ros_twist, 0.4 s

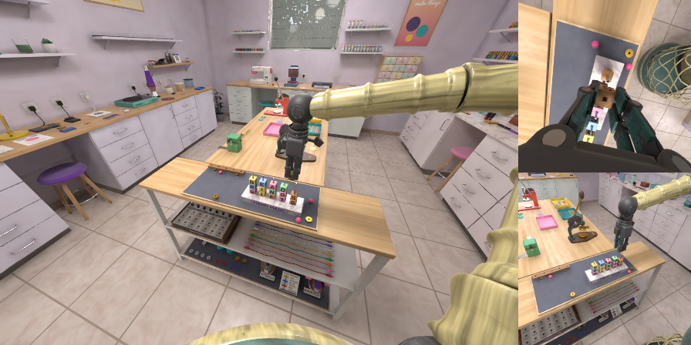R 628 -253 198, 0 0 -100, -84 55 0, 27. Base. Head -12 36. Camera 136 -19 579, 79 -17 -59, -21 -98 0

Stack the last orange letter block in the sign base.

twist: {linear: {x: -0.012, y: -0.014, z: -0.007}, angular: {x: 0.00, y: 0.00, z: 0.00}}
gripper: {position: 0.000}
cmd_vel: {linear: {x: 0.000, y: 0.000}, angular: {z: 0.000}}
head: {pan: 0.00, tilt: 0.00}
